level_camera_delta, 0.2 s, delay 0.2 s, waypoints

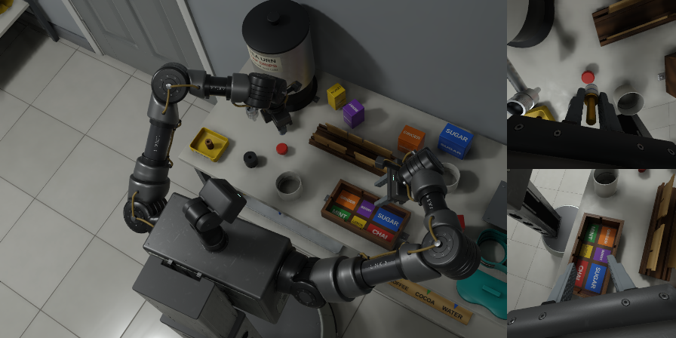R 79 1621 731, -53 85 5, 9 0 100, 50. L -197 1626 983, 1 100 0, 43 0 -90, 22. Base. Camera 2540, -15 88 45, 99 17 0

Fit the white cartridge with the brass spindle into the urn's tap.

R500500500500501499500 L459470535500500501478 B500500500
